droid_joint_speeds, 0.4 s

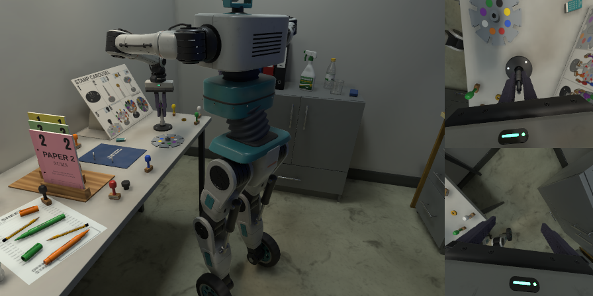R joints 105 70 -109 94 -85 85 -140, 456 -428 955, 0 0 -100, -30 -95 0, 128. L joints 87 15 -108 81 90 -70 -157, 488 52 835, 1 -1 -100, 69 72 0, 18. Torso joints 387. Base. Camera -627 837 1313, 60 -67 -44, -74 -68 2

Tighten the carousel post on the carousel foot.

[0.00, 0.00, 0.00, 0.00, 0.00, 0.00, 0.00, 0.00, -0.01, 0.01, 0.02, 0.02, -0.02, -0.01, -0.38, 0.94, 0.000, 0.000, 0.000, 0.000]
